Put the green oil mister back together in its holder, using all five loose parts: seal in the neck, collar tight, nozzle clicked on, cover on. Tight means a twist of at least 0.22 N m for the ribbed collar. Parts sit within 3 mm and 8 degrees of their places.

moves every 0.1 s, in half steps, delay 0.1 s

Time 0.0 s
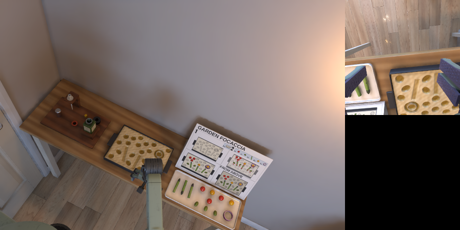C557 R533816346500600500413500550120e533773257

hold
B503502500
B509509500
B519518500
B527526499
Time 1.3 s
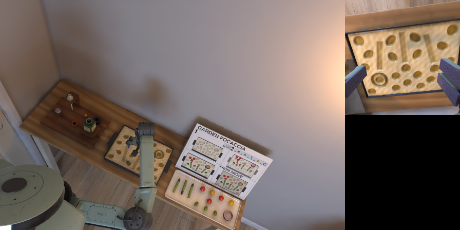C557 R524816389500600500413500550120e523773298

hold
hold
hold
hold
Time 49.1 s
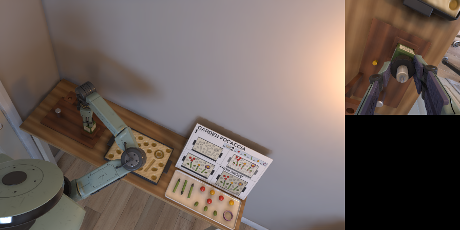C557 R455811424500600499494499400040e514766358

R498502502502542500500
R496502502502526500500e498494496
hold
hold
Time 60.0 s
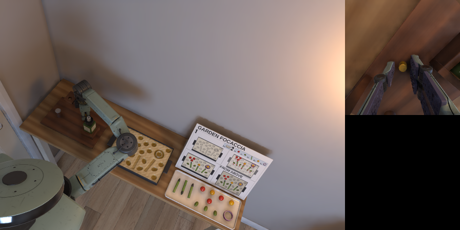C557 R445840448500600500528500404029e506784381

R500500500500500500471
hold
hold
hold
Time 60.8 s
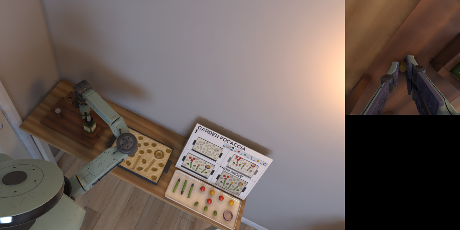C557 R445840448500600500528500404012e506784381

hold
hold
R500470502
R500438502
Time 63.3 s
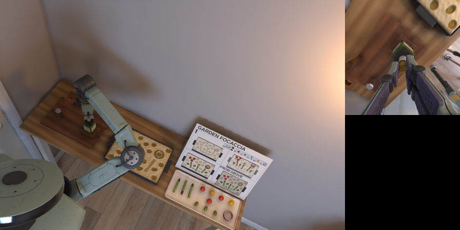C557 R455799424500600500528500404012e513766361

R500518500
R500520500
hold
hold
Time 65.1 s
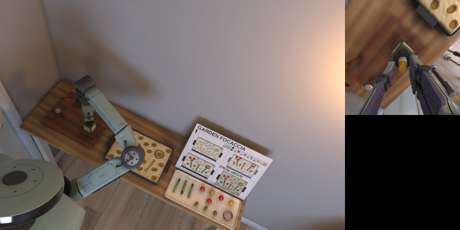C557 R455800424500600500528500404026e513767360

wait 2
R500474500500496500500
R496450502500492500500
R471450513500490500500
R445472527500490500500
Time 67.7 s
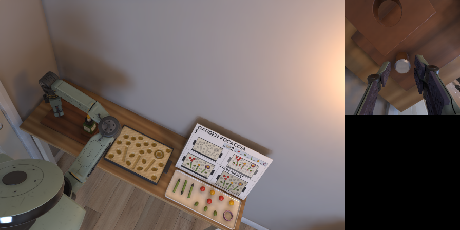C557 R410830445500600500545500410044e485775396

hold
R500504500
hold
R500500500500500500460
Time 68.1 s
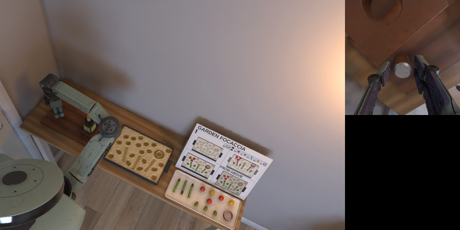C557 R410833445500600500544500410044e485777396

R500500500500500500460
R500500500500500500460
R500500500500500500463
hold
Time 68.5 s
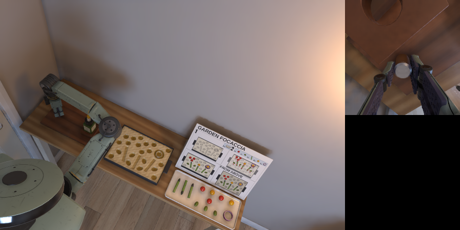C557 R410833445500600500544500410028e485777396

hold
hold
hold
hold
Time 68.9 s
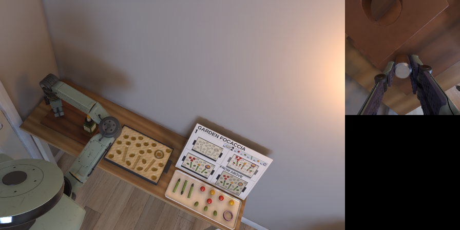C557 R410833445500600500544500410027e485777396

hold
R506476497
R515450493
R532428485
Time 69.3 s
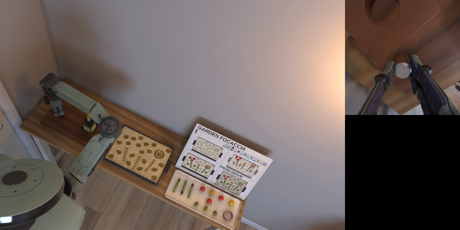C557 R411830445500600500545500410027e486776396

R546422478
R559422472
R565424470e541476454
R567424468
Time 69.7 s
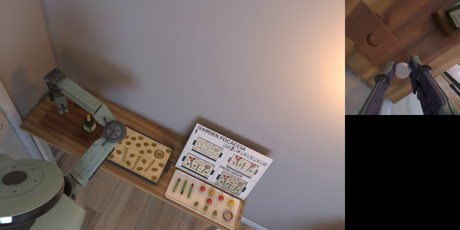C557 R421814440500600501544501410027e491769388

R569426469
R570428467
R568428466
R567430468
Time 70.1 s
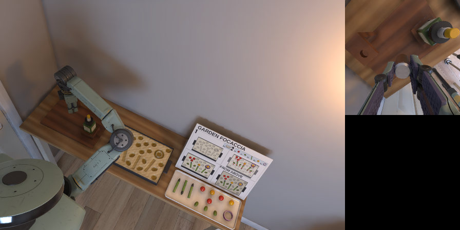C557 R435799433500600501544501410027e500764377

R569432469
R572440467e527494454
R570456467
R550494477
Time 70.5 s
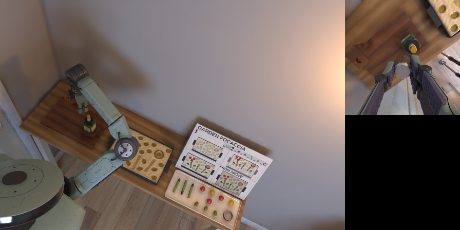C557 R450785427500600501544501410027e505760367

R529522487
R513524495
hold
hold
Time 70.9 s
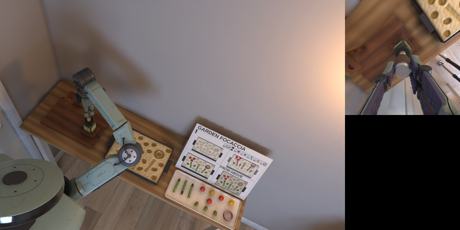C557 R455788424500600500544500410027e510763362

hold
R498510500
R498520500
R500528500
R502530502
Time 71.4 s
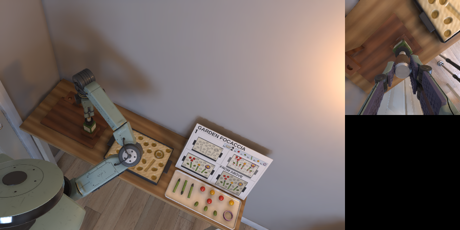C557 R455790424500600500544500410027e510764362

R502528500
R500524500
R498522500
R500522500
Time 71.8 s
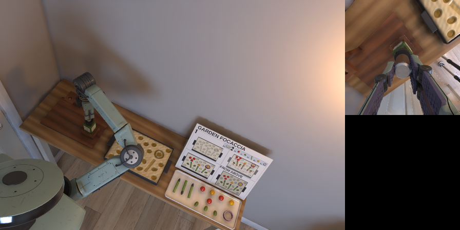C557 R455796424500600500544500410027e512766362

R500518500
R500514500
R500508500
hold
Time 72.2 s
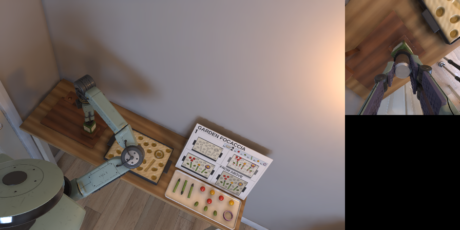C557 R455799424500600500544500410027e513768361

hold
R500504500500500500514
hold
hold
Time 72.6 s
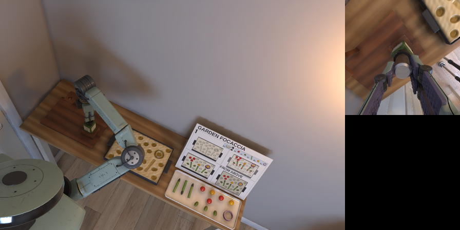C557 R455800424500600500544500410031e513768361

hold
hold
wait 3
R500480500500500500519
R500458500e492486503
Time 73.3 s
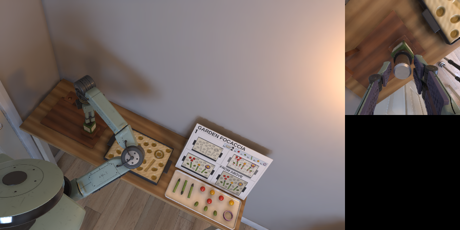C557 R455800424500600500544500410041e513768361

R505436494e490478499
R513430485
R532440465
R547460448
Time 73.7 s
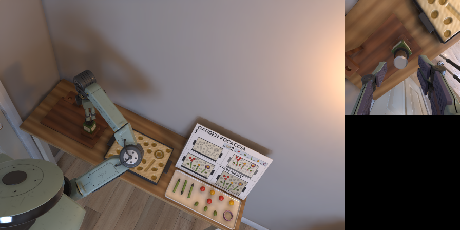C557 R456788423500600500544500410061e511763361

R552478445
R543488454
R523494474
R509498491
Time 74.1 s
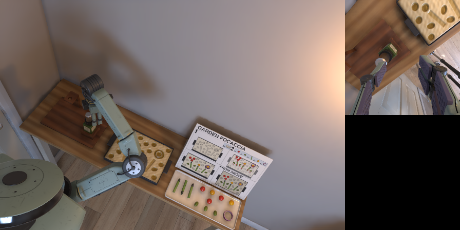C557 R466782412500600501544501410060e516763350

hold
hold
hold
hold
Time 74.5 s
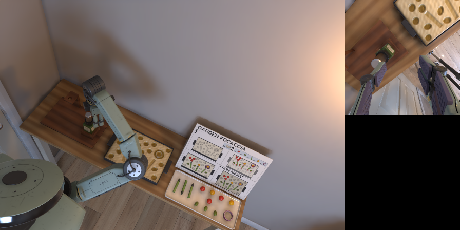C557 R467782411500600500544500410060e516763349

hold
hold
hold
hold
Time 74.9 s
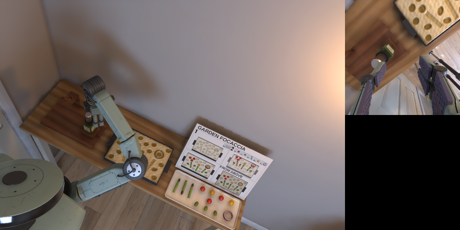C557 R467782411500600500544500410060e516763349

hold
hold
hold
hold
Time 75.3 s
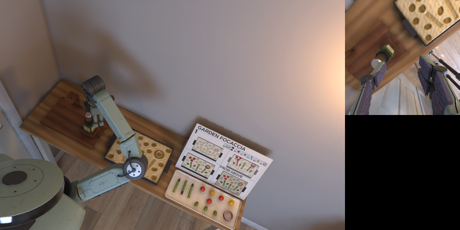C557 R467782411500600500544500410060e516763349

done
